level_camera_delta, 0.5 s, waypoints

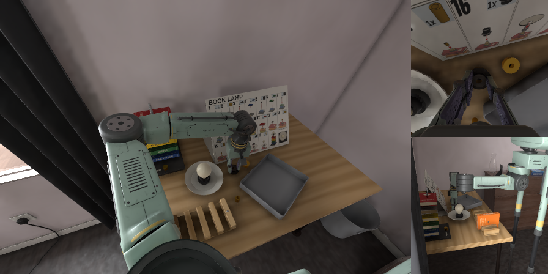R 127 587 419, 0 100 0, 100 0 8, 28. Base. Head -20 44. Camera 621, 0 70 72, 100 0 0

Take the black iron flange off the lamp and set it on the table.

R500507500500500500518 B500500500 E500500
